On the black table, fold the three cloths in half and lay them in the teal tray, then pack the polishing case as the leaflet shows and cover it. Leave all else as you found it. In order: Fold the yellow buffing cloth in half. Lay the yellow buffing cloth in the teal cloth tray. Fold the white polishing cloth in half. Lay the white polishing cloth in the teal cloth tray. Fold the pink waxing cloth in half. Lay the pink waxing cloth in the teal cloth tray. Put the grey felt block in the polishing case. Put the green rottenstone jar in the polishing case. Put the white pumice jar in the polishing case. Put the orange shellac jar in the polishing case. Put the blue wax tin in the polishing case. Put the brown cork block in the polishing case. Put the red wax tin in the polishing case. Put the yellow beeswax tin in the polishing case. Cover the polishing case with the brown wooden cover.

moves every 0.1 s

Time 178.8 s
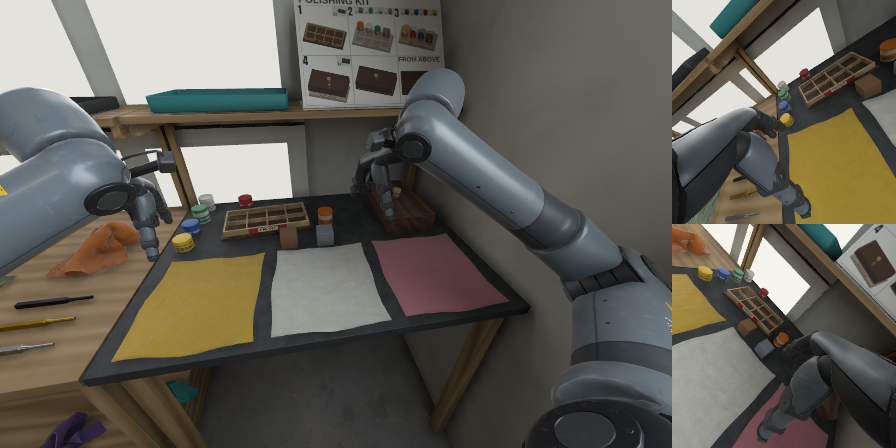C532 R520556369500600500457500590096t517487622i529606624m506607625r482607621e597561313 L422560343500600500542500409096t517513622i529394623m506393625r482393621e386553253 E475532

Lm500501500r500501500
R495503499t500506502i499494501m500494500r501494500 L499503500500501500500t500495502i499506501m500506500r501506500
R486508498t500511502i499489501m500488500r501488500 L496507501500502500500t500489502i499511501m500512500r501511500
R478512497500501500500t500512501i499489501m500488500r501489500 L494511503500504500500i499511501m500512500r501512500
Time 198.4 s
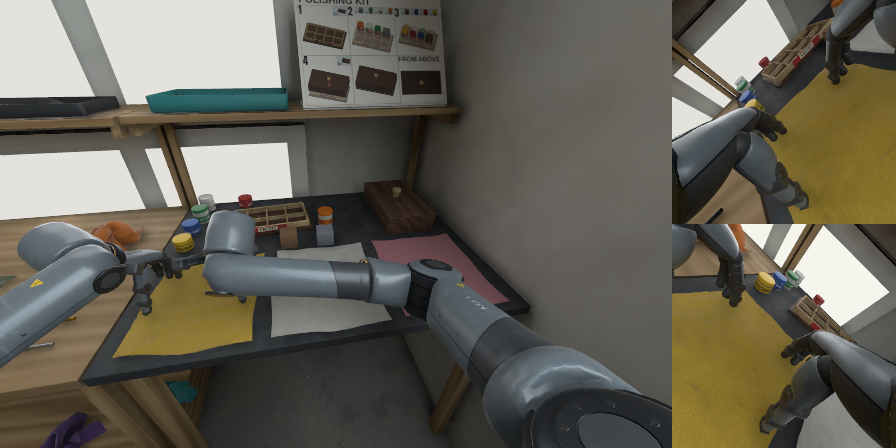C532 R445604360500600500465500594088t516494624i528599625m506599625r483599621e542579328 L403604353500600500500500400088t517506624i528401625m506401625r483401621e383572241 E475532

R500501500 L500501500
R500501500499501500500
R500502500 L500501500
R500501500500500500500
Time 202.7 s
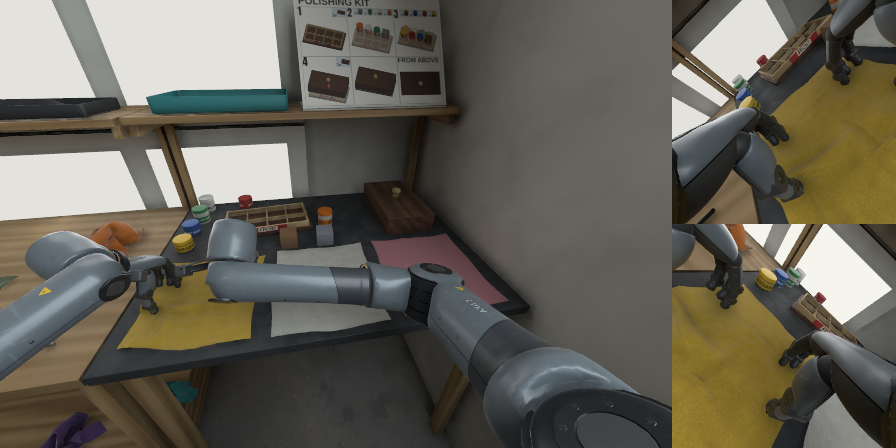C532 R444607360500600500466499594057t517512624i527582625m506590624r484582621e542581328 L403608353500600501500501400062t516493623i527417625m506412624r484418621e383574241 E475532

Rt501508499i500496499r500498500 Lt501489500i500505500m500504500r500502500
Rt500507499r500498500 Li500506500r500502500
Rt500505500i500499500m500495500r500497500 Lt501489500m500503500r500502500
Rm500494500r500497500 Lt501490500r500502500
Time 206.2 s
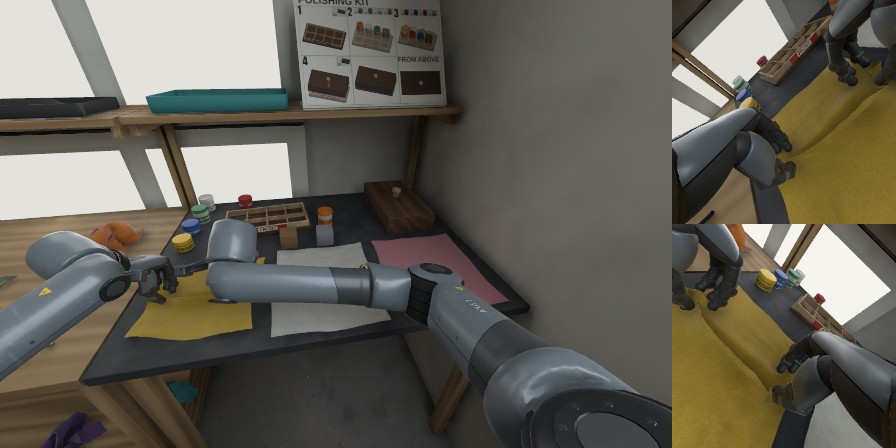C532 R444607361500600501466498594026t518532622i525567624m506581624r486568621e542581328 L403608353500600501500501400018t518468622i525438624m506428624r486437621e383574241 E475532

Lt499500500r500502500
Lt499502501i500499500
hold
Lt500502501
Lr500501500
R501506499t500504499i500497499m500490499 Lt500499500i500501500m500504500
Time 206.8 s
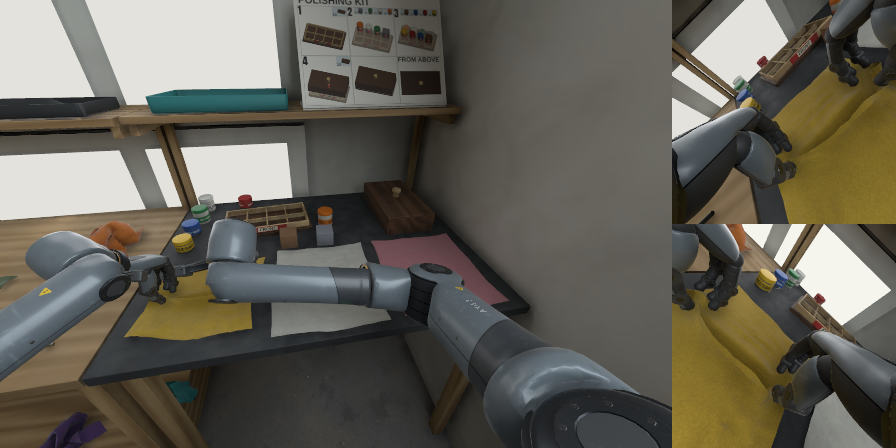C532 R444607361500600502466498594025t518532621i525566623m506581624r486568621e542581328 L403608353500600502500502400019t517469623i525437624m506429625r486438621e383574241 E475532

Rt501510498i500494499m500489499 Lt500493498i500505499m500506499
R501505499m500489499 Lt501486496i499509498m500508498
Rt500508498i500496500m500489499r500499500 L498505499t501485495i499509498m500509498r500501500
Rt500505498i500496499m500489498r500497500 Lm500509498
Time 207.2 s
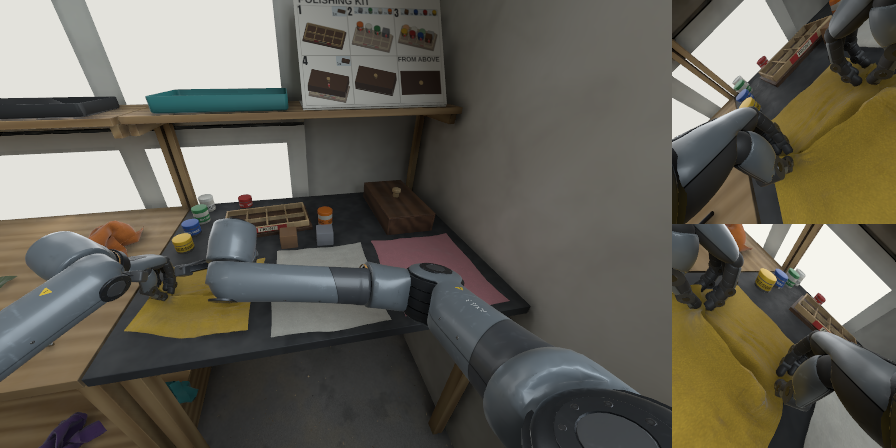C532 R444607361500600501466499594010t519541620i525561623m506576624r486567621e542580327 L403608353500600502500502400005t518459620i524443623m506432624r486439621e383574241 E475532

R501504498t500504499i500496499m500490499r500497500 L499504498t501492497i500506498m500508498r500502500
Rm500491499r500497500 Lm500507499r500502500
Rt500502500i500498500r500498500 Lr500502500
Rt500503499i500497500m500493499r500497500 Lt501492498i499507498m500506499r500502500
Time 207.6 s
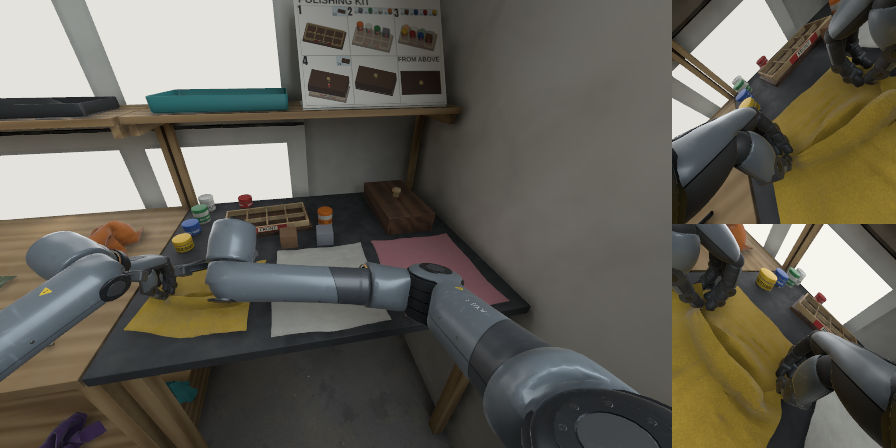C532 R444607360500600501466499594002t519545619i525558622m506569624r486564621e542580327 L403608353500600501500501400002t517458620i524443623m506435624r486441621e383574241 E475532

Rm500494499 L498505499
R501504500t500504499i500496499m500494499r500498500 Lt501492497m500507498r500502500
Rr500498500 Lt501491496i499508497r500502500
Rt501504499i500496499m500496500r500498500 Li499509497r500502500
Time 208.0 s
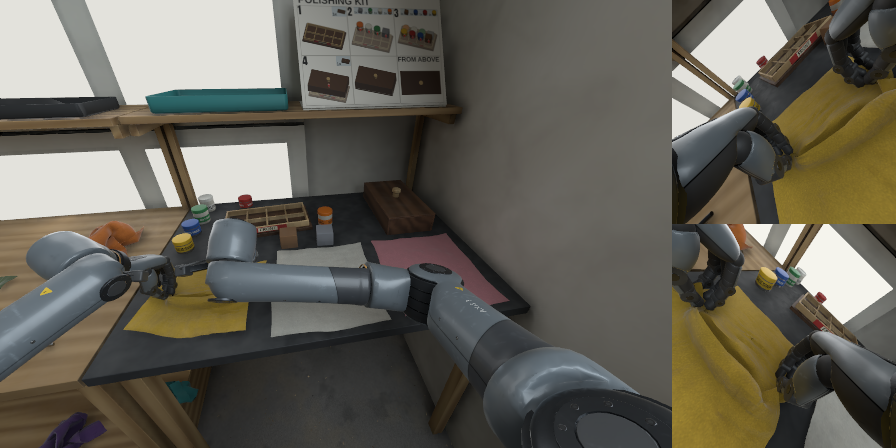C532 R444608360500600500466500594000t518546619i524557622m506565623r486561621e542581327 L403608353500600501500501400001t517457620i524443624m506437624r487443621e383574241 E475532

Rt501505499i500495499m500496500r500498500
Rm500496500 Lt502491497
Rt501505498i500495498m500495499r500498500 Lm500506499r500502500
R501504499t499492504i500501502m500502501r500496500
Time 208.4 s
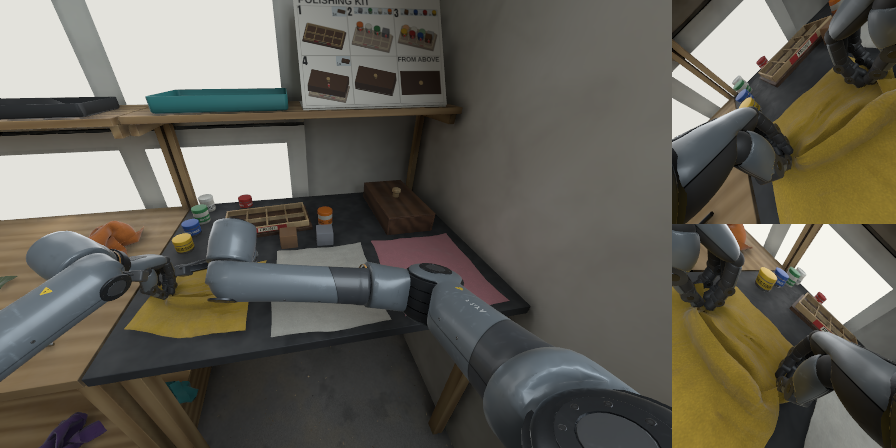C532 R444607360500600500466500594000t518546620i524556623m506564623r486558621e542581327 L403608353500600501500501400000t517457621i524443624m506438624r487444621e383574241 E475532

Rt499493504i500500502m500503501r500495500 Lt502490496r500502500
Rt499495503i500499501r500495500 Li499510496m500506498
Rt500501501i500496500r500495500 Lr500502500
Rt500503500i500495500r500495500
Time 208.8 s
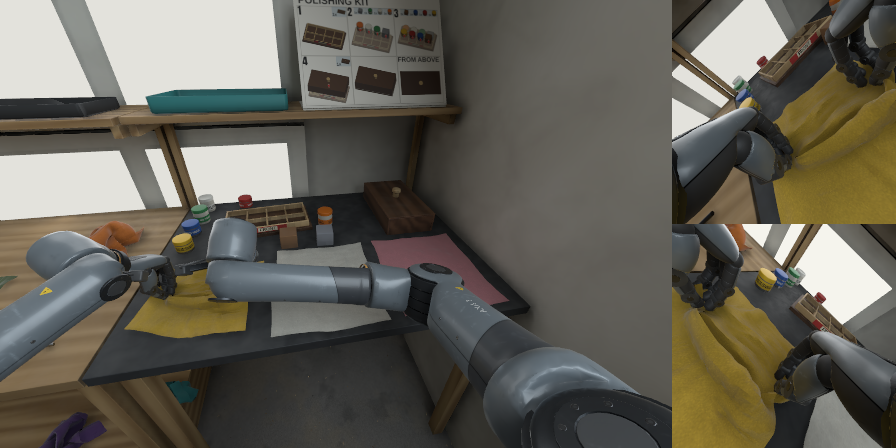C532 R444607360500600500466499594004t517540624i524555625m506567624r487552621e542581328 L403608353500600501500501400000t517457621i524443624m506439624r487445621e383574241 E475532

Rt500504500r500495500
Rt500504500i500500499
Rt500504500 Lt502489496m500505498
R501504499t501506498i499493498m500499500r500505500 L498504498t503479490i499516493m500508497
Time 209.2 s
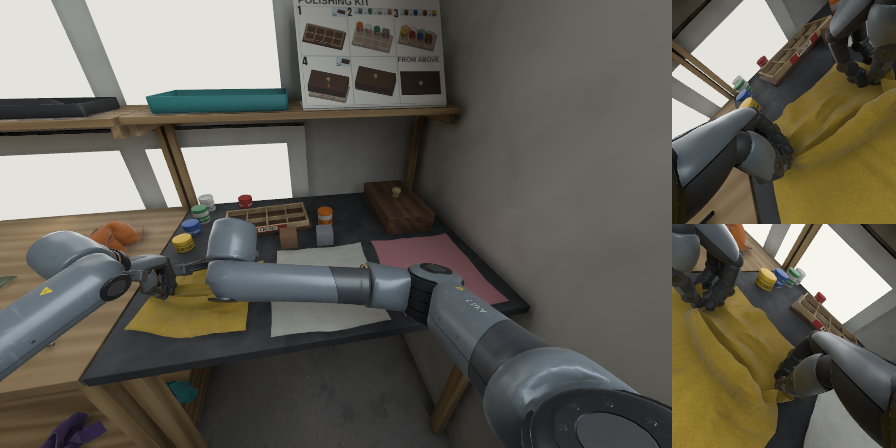C532 R444607360500600500466500594001t517544624i524555625m506567624r487548621e542581328 L403608353500600501500501400000t517457621i524443624m506440624r487445621e383574241 E475532

R500502500t502516493i499486496m500495499 L498502498t504477488i499518492m500509496
R500500501t504527486i498480492m500491497 L498500499t504476488
R500498501t506531483i498477490m500491497 L498498499i498519492r500501500
R501495500t507528484 L498495499499500500500m500508497
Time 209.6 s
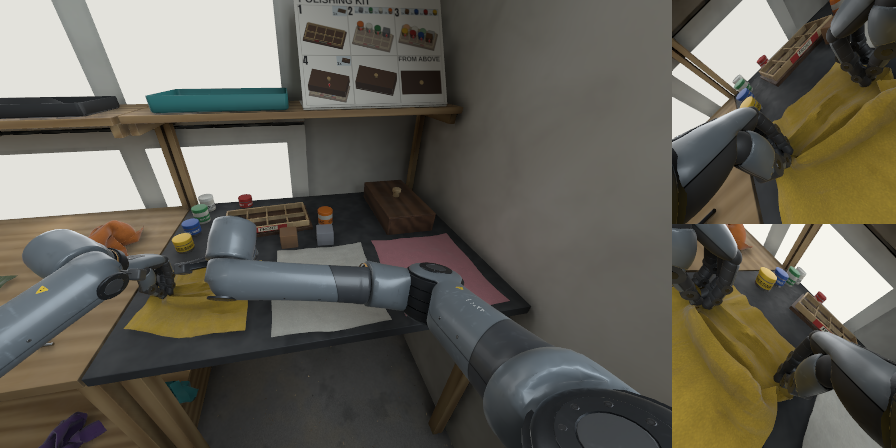C532 R445606360500600500466501594000t513552620i524549624m506561623r487553621e542580327 L403607352500600500500500400000t516455620i524444624m506442623r487446621e383573240 E475532

R500493500t508525486r500499500 L499493500t504476488i498520492r500502500
R500494500 L499494500
Lt505475487m500509496r500502500
Rt508522487i499484491m500494498 Li498519491
Lm500510496
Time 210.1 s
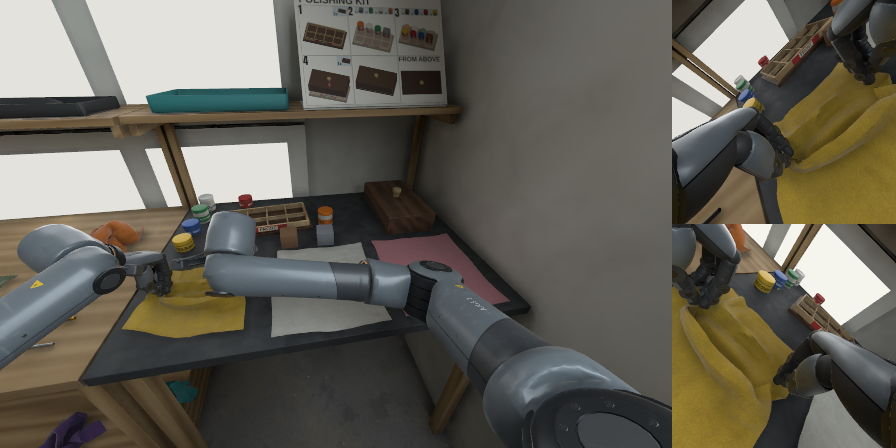C532 R445605360500600500466500594000t513553620i523547623m506562623r487552621e542579328 L402605352500600500500500400000t516455621i524446624m506442624r487449621e383572241 E475532

Rt506516491i499489495m500497499 L500500500
R500499500t505512493i499493497m500498500r500502500 Lt506474486r500501500
R500496500t502495499i501506501m500505501r499509501
R500494499501500500500t497472503i502524504m500512502r498520501
R500494499t501467503i502527503m500512501r498523500
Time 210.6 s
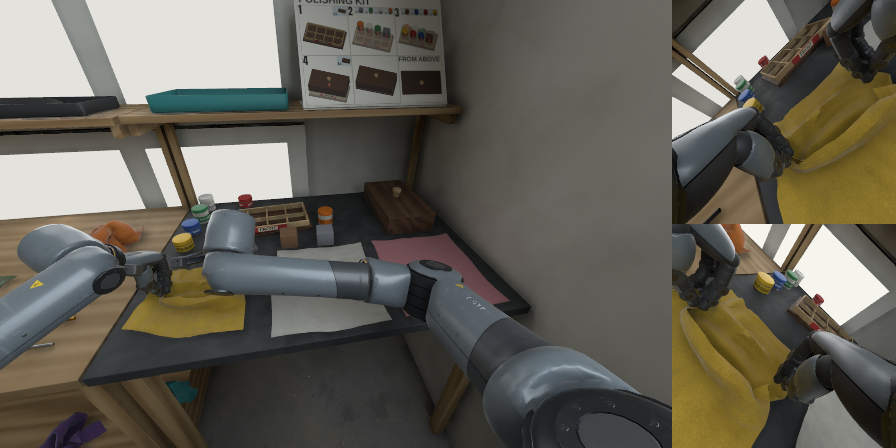C532 R445603360500600500466500594000t512546620i524554625m506568624r486562622e542579328 L402605352500600500500500400000t516456621i524447624m506442624r487450621e383572241 E475532

R499494499501500501500t501471503i502519502m500511501r499515499
R499494498501500501500t504484501i501511499
R499495497t503493500m500503500
R499496496i500503499r500501500
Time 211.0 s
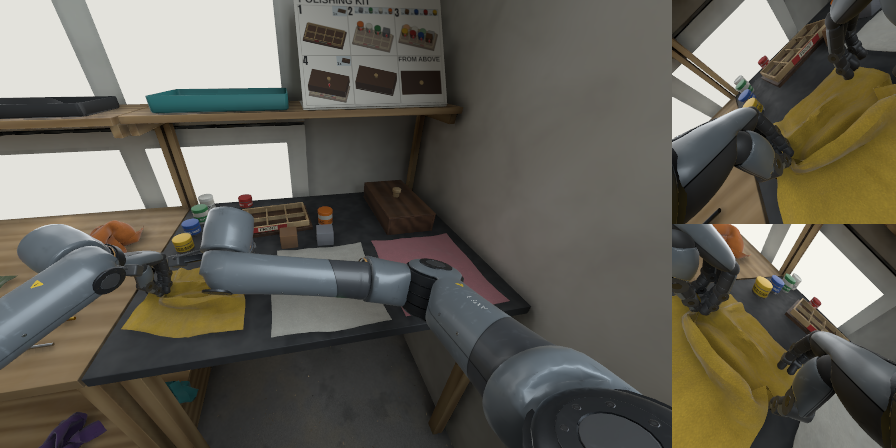C532 R444601359500600501466499594044t515516623i526577626m506578625r485577621e542578328 L402605353500600500500500400000t516456621i524447624m506443624r487450621e383572241 E475532

R499498494501500500500t501499500i500501499
R499499492
R500499492t501500501m500499500
R500499493t501501501
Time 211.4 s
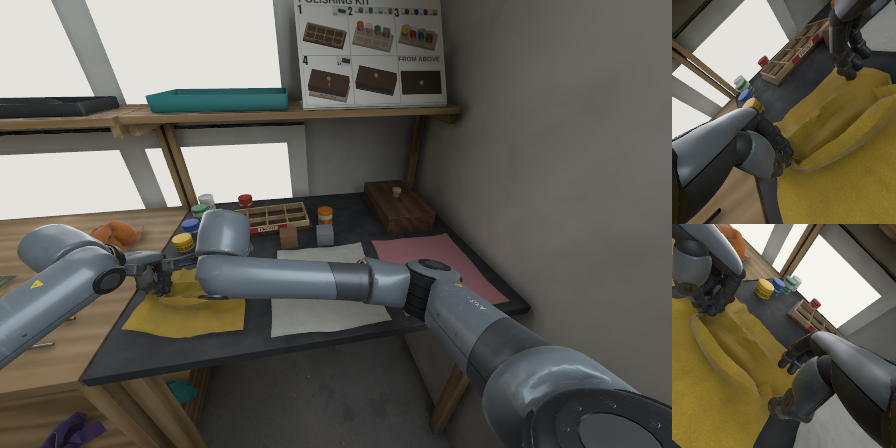C532 R444600356500600502466498594046t516515623i526578625m506578625r485578621e541579328 L402605353500600500500500400000t516456621i524447624m506443624r487450621e383572241 E475532

R500500495
R500502497
R500504498
R500506499
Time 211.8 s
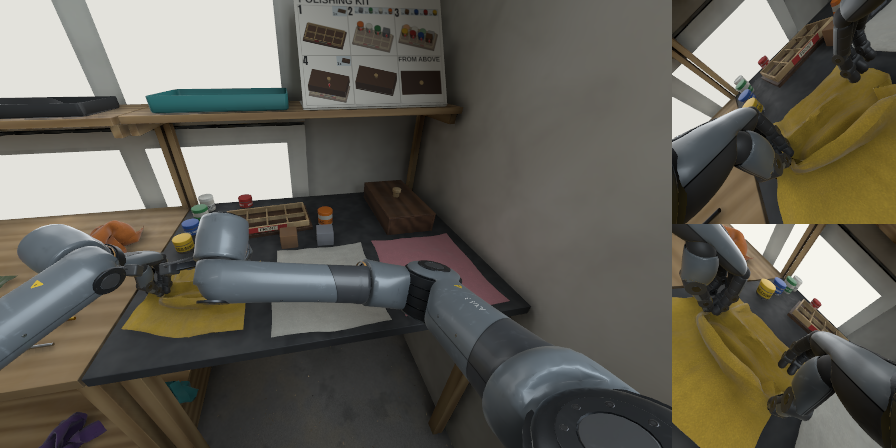C532 R444601355500600502466498594045t517516624i526578625m506577625r485578621e541579328 L402605353500600500500500400000t516456621i524447624m506443624r487450621e383572241 E475532

R500507499
R501507499
R501507500
R500507500
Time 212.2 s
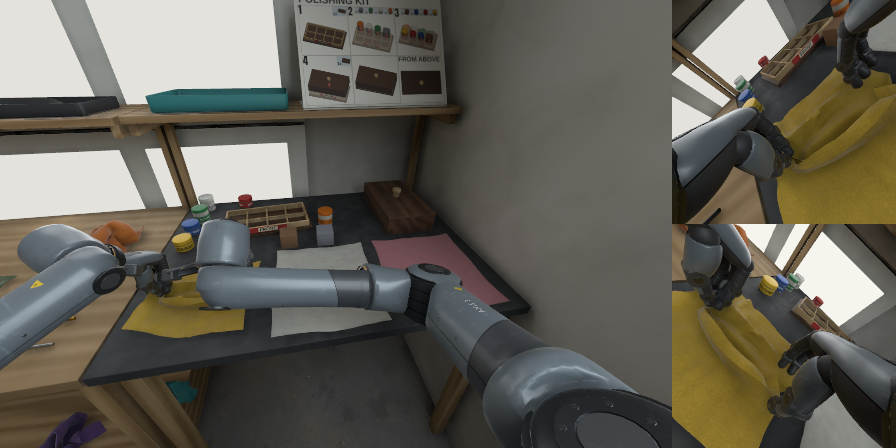C532 R444604355500600502466498594045t517516624i526578625m506577625r485578621e542581327 L402605353500600500500500400000t516456621i524447624m506443624r487450621e383572241 E475532

R500506500
hold
hold
hold
R500500500
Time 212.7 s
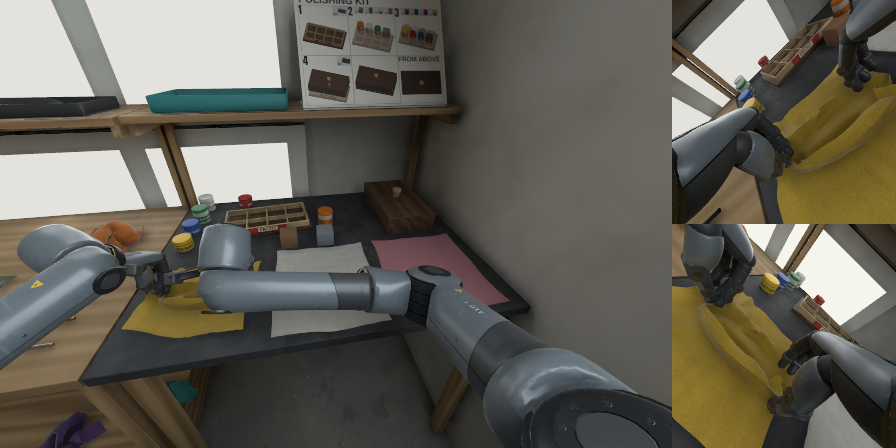C532 R444605355500600502466498594045t517516624i526578625m506577625r485578621e542581327 L402605353500600500500500400000t516456621i524447624m506443624r487450621e383572241 E475532

R500502500
R500503500
R500504500
R500504500
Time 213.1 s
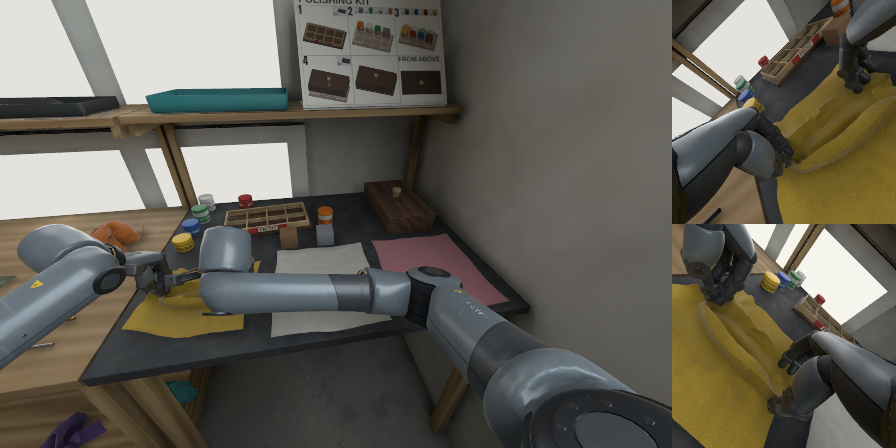C532 R444607355500600502466498594045t517516624i526578625m506577625r485578621e542582327 L402605353500600500500500400000t516456621i524447624m506443624r487450621e383572241 E475532

R500504500
R500504500
R500505500
hold
hold
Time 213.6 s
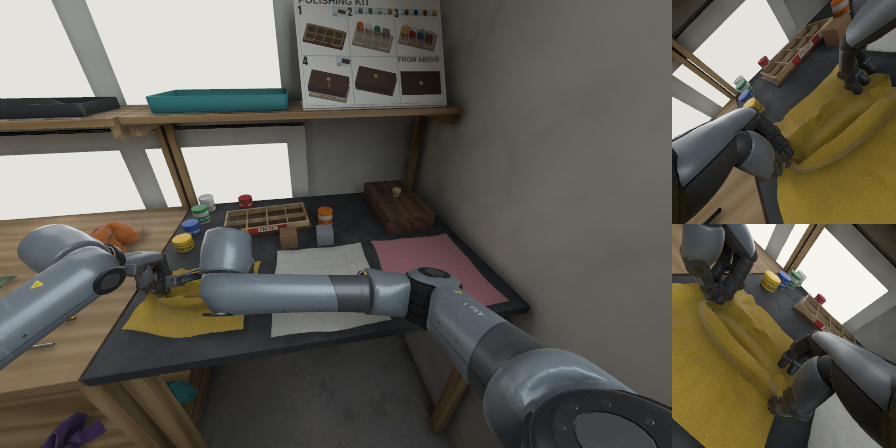C532 R444607355500600502466498594045t516516624i526578625m506577625r485578621e542582327 L402605353500600500500500400000t516456621i524447624m506443624r487450621e383572241 E475532

Rt501500500
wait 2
Rt501495500i500504500m500505500r500505500
R500505499t501488500i501510499m500512499r499510500
Rt501480500i501514500m500520499r499515500
Rt501471498i502516500m500520499r499515500
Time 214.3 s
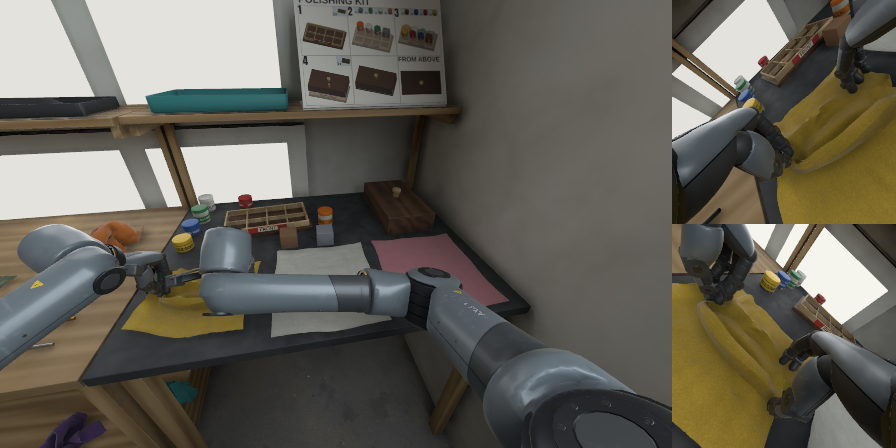C532 R444607355499600502466498594059t517513624i527587625m506589624r484588621e542582327 L402605353500600500500500400000t516456621i524447624m506443624r487450621e383572241 E475532

Rt502467495i502517499m500516500r498517500
Rt502467490i501513498m500511500r499510500
Rt501479491r499508499
Rt499499500m500506500
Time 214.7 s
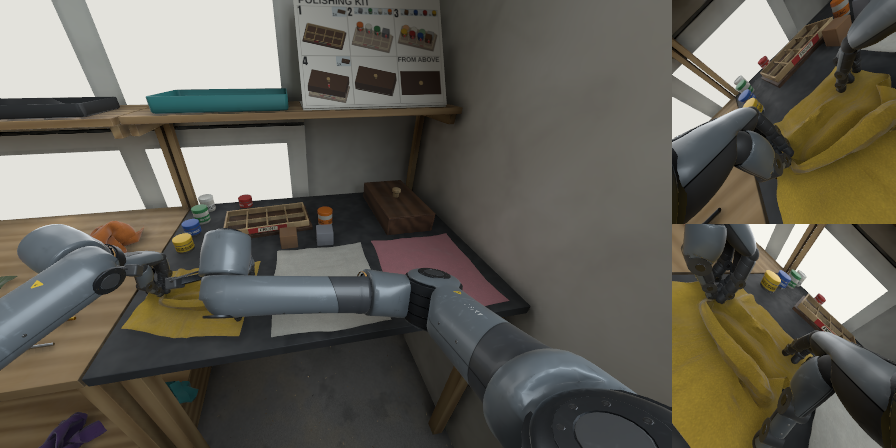C532 R444608355500600503466497594096t519477617i529605624m506604624r482604621e542583327 L402605353500600500500500400000t516456621i524447624m506443624r487450621e383572241 E475532

R500504501t498508504i500501500m500506500r500503500
Rt498511505m500506500
R500505501m500507500
R500505502
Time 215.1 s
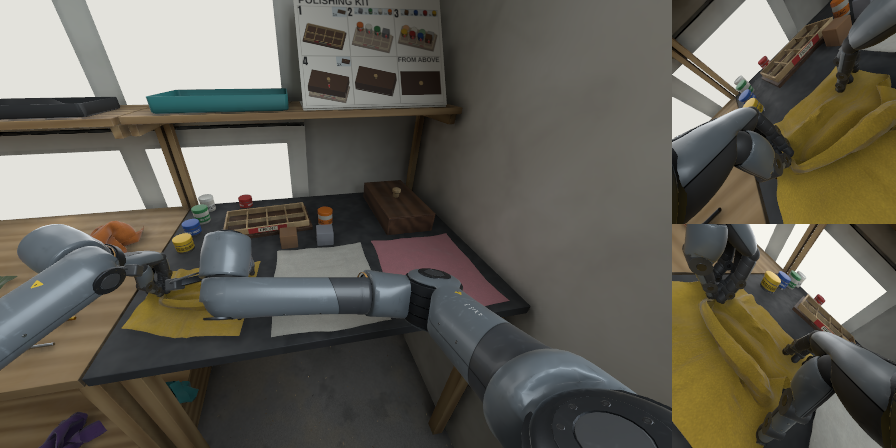C532 R444608355499600504466496594096t517485621i529606623m506606625r482607621e542583327 L402605353500600500500500400000t516456621i524447624m506443624r487450621e383572241 E475532

Rt500502501
Rm500505499
Rt500503501m500505499
Rm500505499
hold
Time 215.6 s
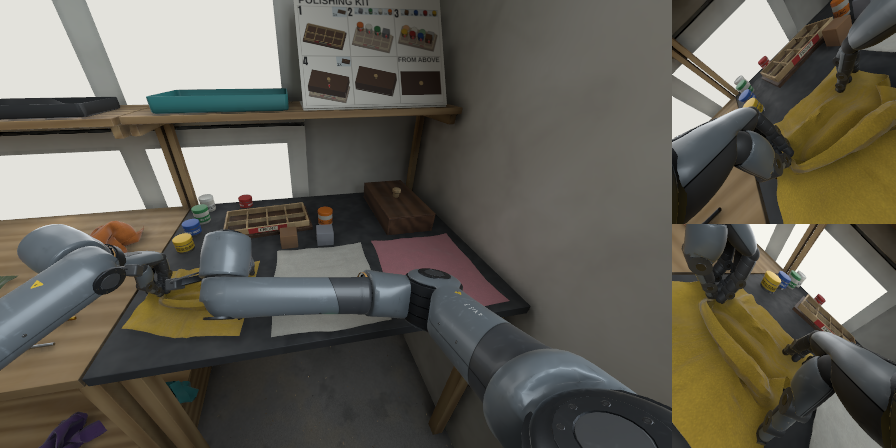C532 R444608355499600503466497594096t517485621i529606623m506608624r482607621e542583327 L402605353500600500500500400000t516456621i524447624m506443624r487450621e383572241 E475532

Rt501504501
R500505502
hold
Rt500504501m500503500
hold
R500505502499500500500
hold
Rt501504501m500503500
Rt501505501
hold
Rt501504501m500502500
Rt500504501
Rt500503500
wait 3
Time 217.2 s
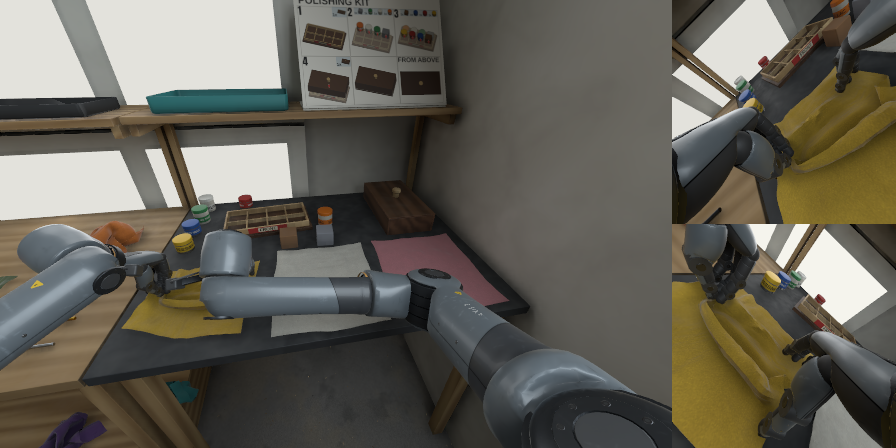C532 R444608355499600503466497594096t517490622i529606623m506607625r482607621e542583327 L402605353500600500500500400000t516456621i524447624m506443624r487450621e383572241 E475532

Rt500503501m500501500
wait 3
Rt501503501
hold
Rt501502500
Rt500504501m500501499
R500500501t500506502i500496501m500495500r500495500
R500491501497499499500t500505502
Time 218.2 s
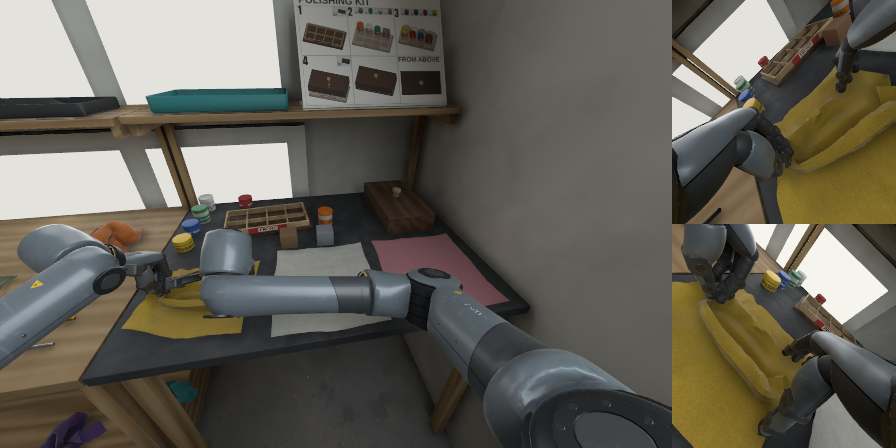C532 R444607355500600502466498594095t517492623i529603624m506605624r482604621e542583326 L402605353500600500500500400000t516456621i524447624m506443624r487450621e383572241 E475532

R499484500i500495501m500494501
R499484497498500500500t500507501i500497501m500499500r500494500
R499490490t499500500i500498500m500497500r500497500
R500495483
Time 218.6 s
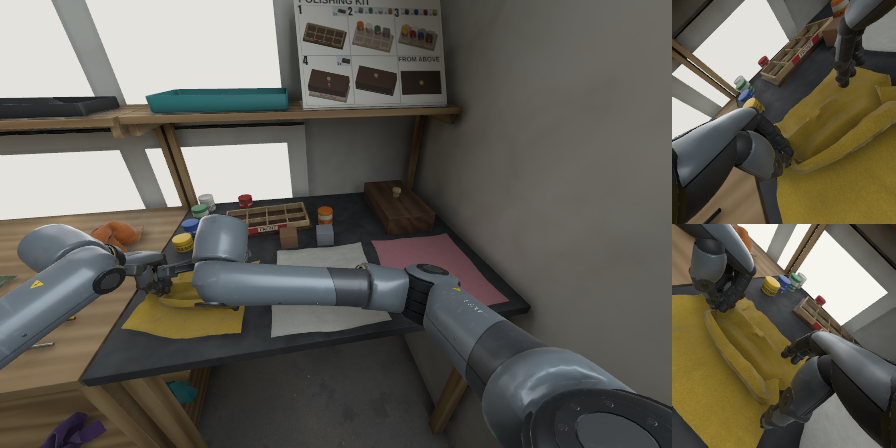C532 R444602352500600499466501594087t517496624i528599625m506601625r483599621e541581327 L402605353500600500500500400000t516456621i524447624m506443624r487450621e383572241 E475532

R501498475
R503499468t500499500
R503499465
R504500466e498504498
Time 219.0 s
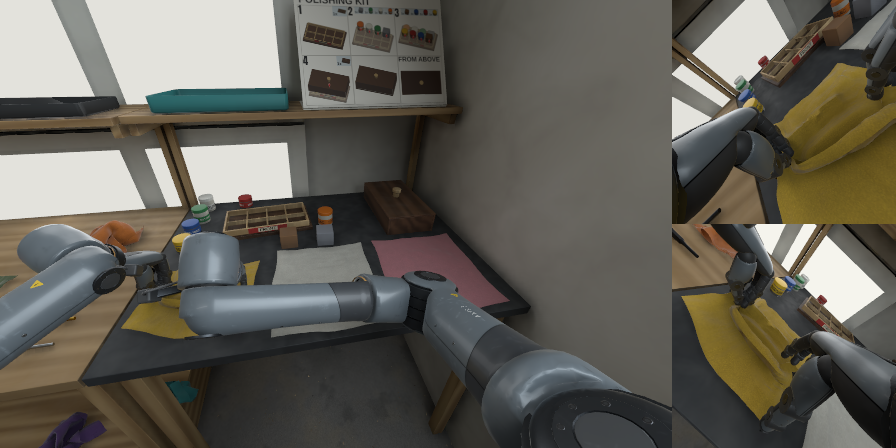C532 R445601338499600500466500594088t517494624i528599625m506600625r483599621e540584326 L402605353500600500500500400000t516456621i524447624m506443624r487450621e383572241 E475532

R503502471
R503505477
R503510481
R502513484
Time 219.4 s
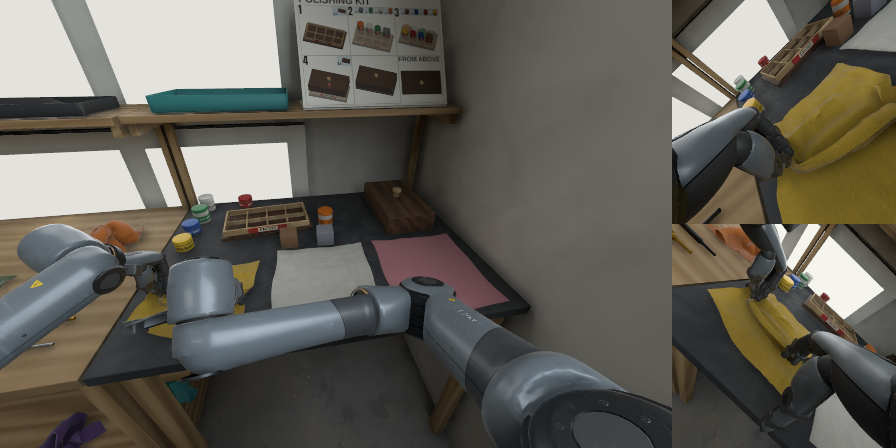C532 R446604329500600500466500594088t517494624i528599625m506599625r483599621e540586325 L402605353500600500500500400000t516456621i524447624m506443624r487450621e383572241 E475532

R501510490
R500505496
R500501499
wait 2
R500501500
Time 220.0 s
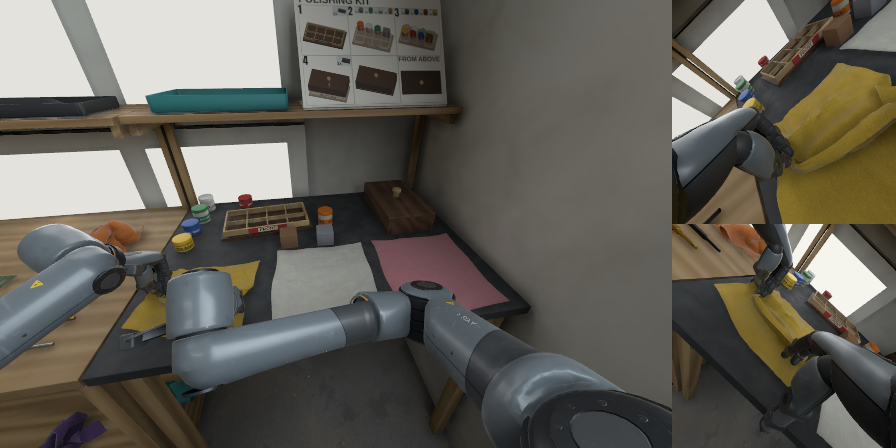C532 R446606327500600500466500594088t517494624i528599625m506599625r483599621e540587324 L402605353500600500500500400000t516456621i524447624m506443624r487450621e383572241 E475532

R500502500
R500503500
R501504500
R501505500
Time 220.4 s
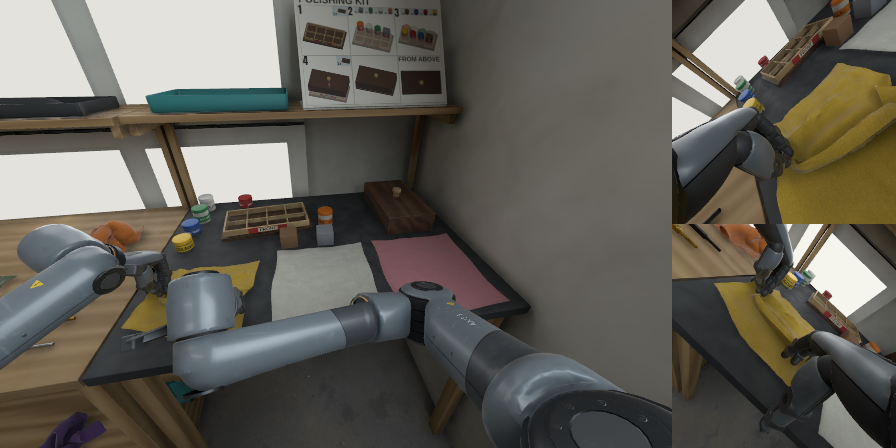C532 R446607327500600500466500594088t517494624i528599625m506600624r483599621e540588324 L402605353500600500500500400000t516456621i524447624m506443624r487450621e383572241 E475532

hold
R500505500
hold
R501505500498500499500
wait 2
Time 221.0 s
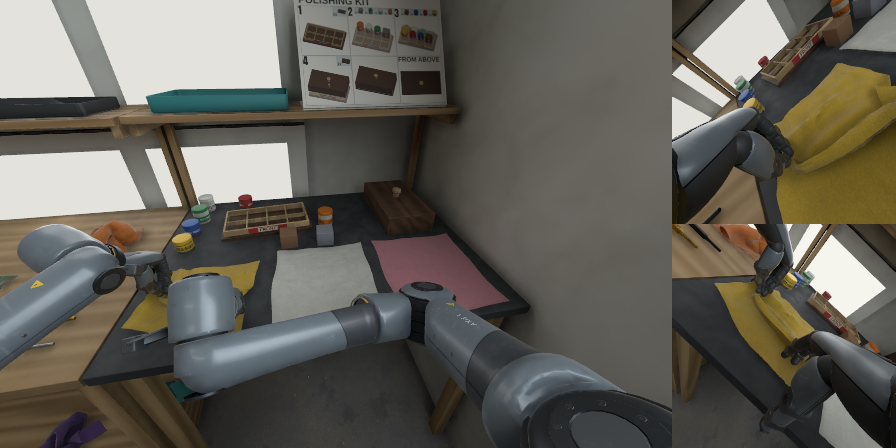C532 R446607327499600501466499594088t517494624i528599625m506600624r483599621e540588324 L402605353500600500500500400000t516456621i524447624m506443624r487450621e383572241 E475532

hold
R501505499
R502505497m500499501
R502505496
R502505496
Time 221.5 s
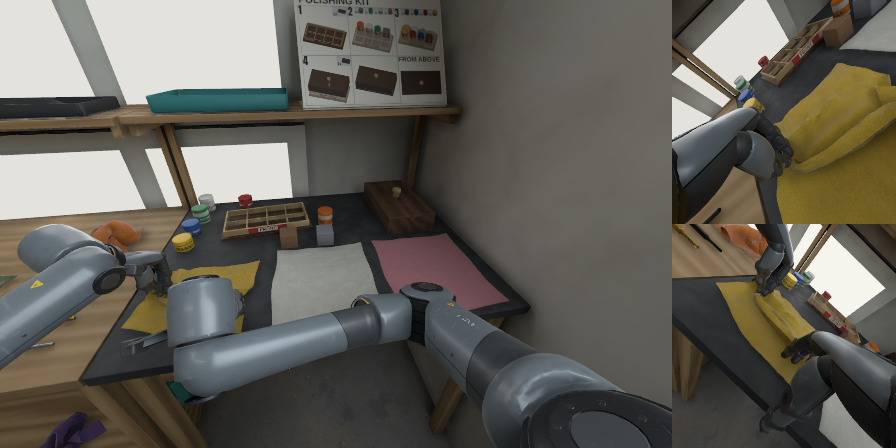C532 R447607326499600501465499594090t517494624i528599625m506603624r483599621e540588324 L402605353500600500500500400000t516456621i524447624m506443624r487450621e383572241 E475532

R503505495
R503505495m500494502
R503505495m500491502
R503505495m500489502
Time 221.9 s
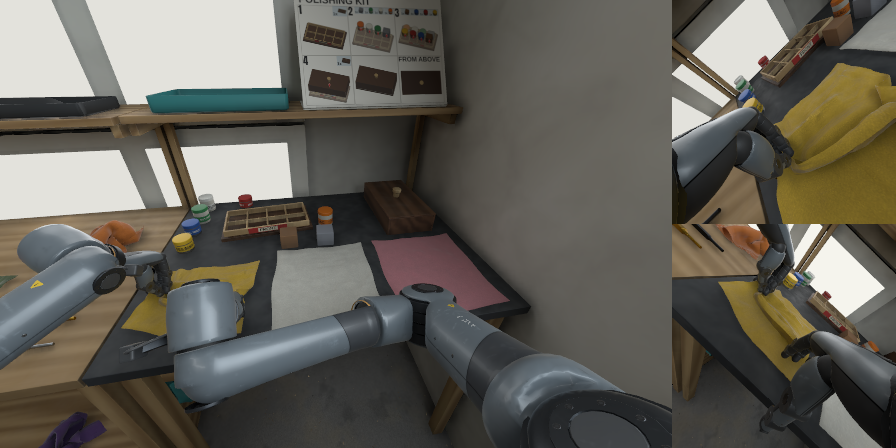C532 R447608324499600501465499594092t517494624i528599625m506607624r483599621e541589323 L402605353500600500500500400000t516456621i524447624m506443624r487450621e383572241 E475532

R503505495m500486502
R503505494m500485502
R503505494m500483501
R502505494m500482501
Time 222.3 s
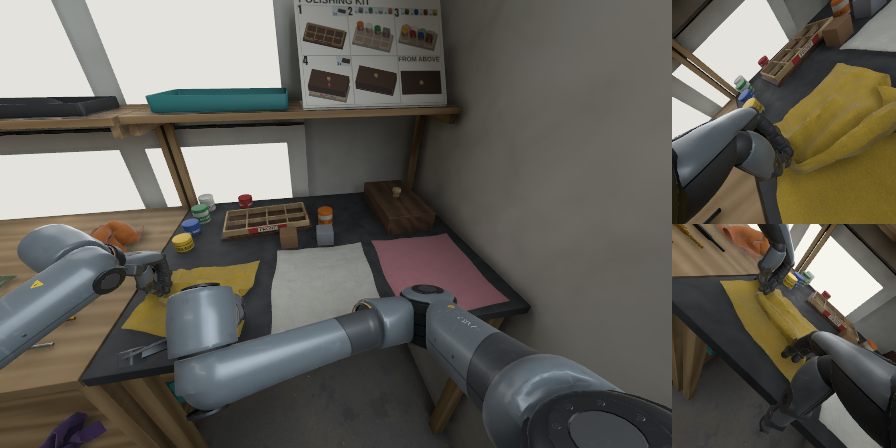C532 R448608323499600501465498594091t517495624i528599625m506604624r483599621e541589323 L402605353500600500500500400000t516456621i524447624m506443624r487450621e383572241 E475532

R502505494m500482501
R503505494m500484501
R503505494m500484501
R503505494
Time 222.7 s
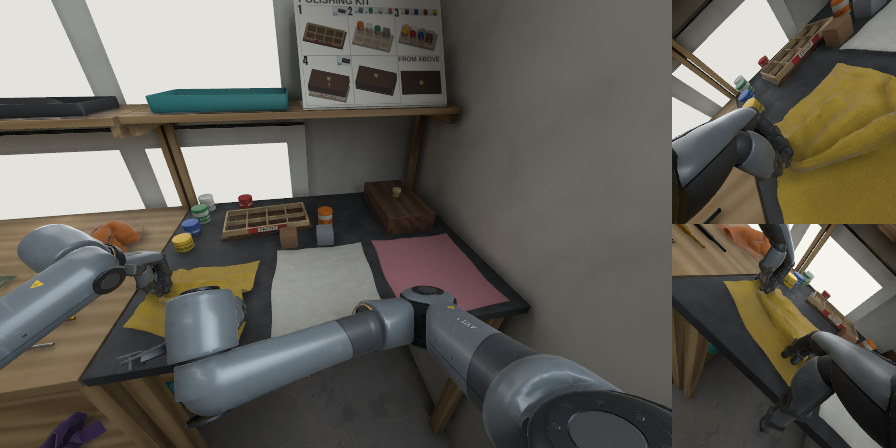C532 R449607322499600502466498594088t517494624i528599625m506599624r483599621e541590323 L402605353500600500500500400000t516456621i524447624m506443624r487450621e383572241 E475532

R502505493
R502505493
R502505493
R503505494
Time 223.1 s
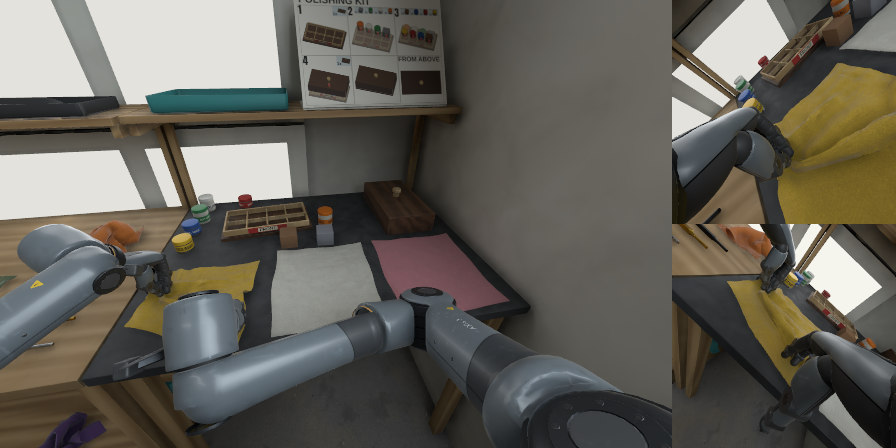C532 R449607320499600501466498594087t517494624i528599625m506598625r483599621e541590323 L402605353500600500500500400000t516456621i524447624m506443624r487450621e383572241 E475532

R503505494m500489501
R503505494
R503505494
R503505494m500489501
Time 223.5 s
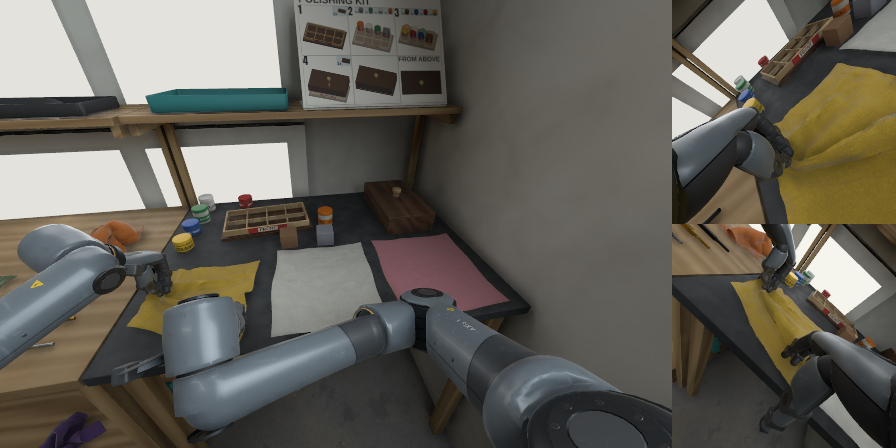C532 R450607318499600501465498594088t517494624i528599625m506598625r483599621e541590322 L402605353500600500500500400000t516456621i524447624m506443624r487450621e383572241 E475532

R502505493
R502505493m500489501
R503505494
R503505494m500489500
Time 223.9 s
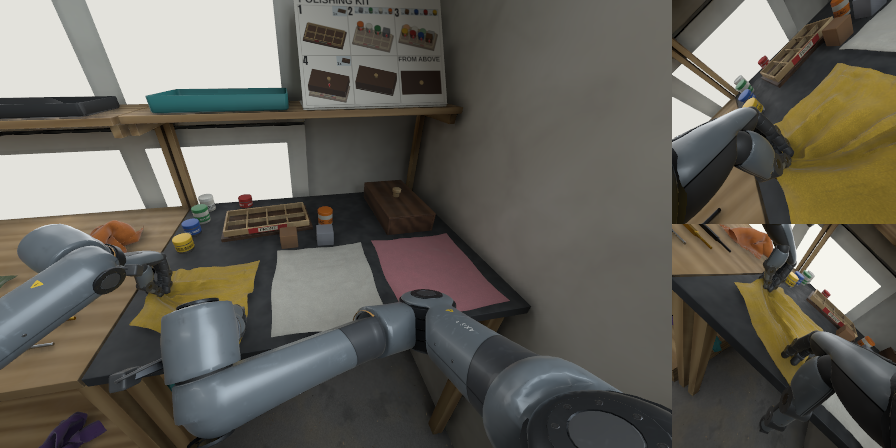C532 R451607317499600501465499594088t517494624i528599625m506599625r483599621e541591322 L402605353500600500500500400000t516456621i524447624m506443624r487450621e383572241 E475532

hold
hold
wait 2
Lt505479489i499515493m500507496r500498500
Lt503496498i500501498m500498499r499490500
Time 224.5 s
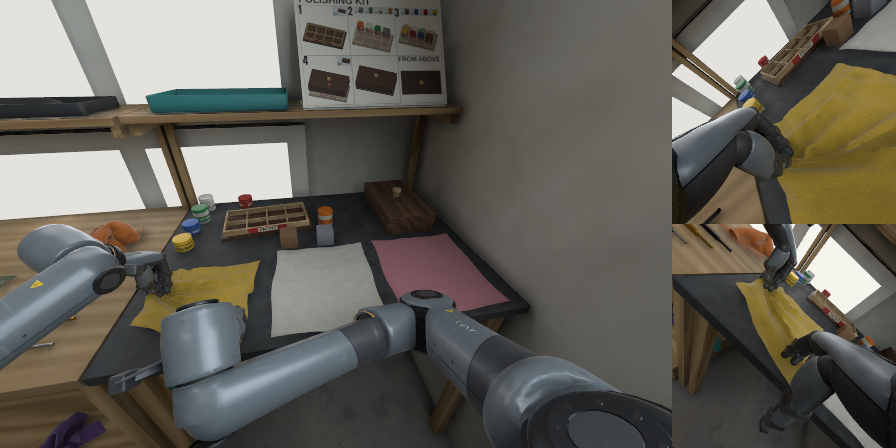C532 R451607316499600501465499594088t517494624i528599625m506599625r483599621e541591322 L402605353500600500500500400000t516456621i524446624m506442624r487449621e383572241 E475532

Rm500490501 Lt501515502i501487500m500489500r499485501
Lt501522503i502484501m500487501r498482500
Lt500522503i501485501r499489499
Lt500511501r499494499
